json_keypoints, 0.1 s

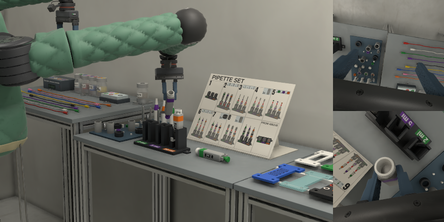R 831 -51 185, -8 -15 -99, -86 51 -1, 29. L 569 298 412, 0 0 -100, 0 100 0, 110. Camera -619 -1731 591, 64 74 -20, 76 -65 0
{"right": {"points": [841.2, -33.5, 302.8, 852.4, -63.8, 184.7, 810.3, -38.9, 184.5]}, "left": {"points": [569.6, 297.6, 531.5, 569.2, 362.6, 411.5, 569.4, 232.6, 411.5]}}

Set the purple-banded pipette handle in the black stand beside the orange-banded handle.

{"right": {"points": [817.0, -23.0, 325.1, 812.6, -70.9, 214.7, 793.2, -64.5, 214.6]}, "left": {"points": [569.6, 297.5, 531.5, 569.4, 362.5, 411.5, 569.5, 232.5, 411.5]}}
